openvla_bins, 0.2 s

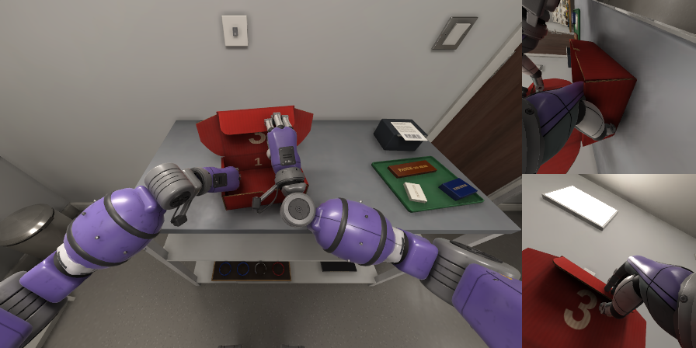R 22 -115 464, -17 -55 81, -4 -82 -57, 24, tips 15 28 124, 20 66 125, 4 68 125, -12 66 121. L -112 19 550, -21 -7 98, -98 5 -20, 4, tips 13 -38 124, 21 -57 124, 5 -57 125, -12 -55 121. Base. Head 0 48. Camera 443, 0 -67 -74

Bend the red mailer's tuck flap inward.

129 128 118 128 128 128 99 128 121 128 128 137 128 128 136 129 128 135 128 128 128 128 128 128 128 0 128 128 128 128 128 128 128 128 128 128 128 128 128 128 128 128 128
